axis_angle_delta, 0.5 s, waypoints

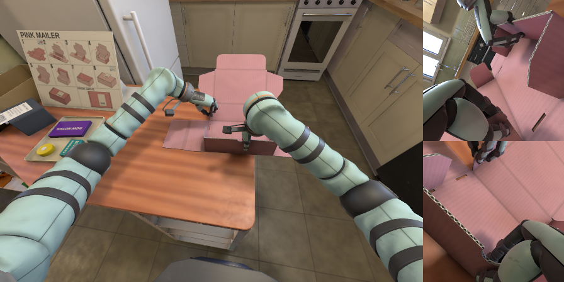R 531 -38 833, -21 0 -98, 98 3 -21, 0, tips 13 21 103, 16 29 100, 4 31 100. L 646 96 858, 29 -18 -94, -4 98 -20, 1, tips 14 -28 104, 19 -41 105, 5 -42 106. Base. Head 9 38. Camera 200 13 1263, 61 12 -78, 14 -99 -4

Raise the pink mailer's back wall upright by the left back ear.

right position: 0.0 -0.1 -0.8; rotation: -0.12 -0.16 -0.98 0.8; thumb: 0.4 3.3 -1.3; index: -0.2 -1.1 -0.8; middle: 0.1 -0.3 -0.2
left position: 0.1 0.0 -0.1; rotation: -0.22 0.90 0.37 0.1; gripper: 2.4; thumb: 0.0 0.9 0.0; index: 0.1 -1.6 0.1; middle: 0.0 -1.4 0.0
base: 0.0 0.0 0.0
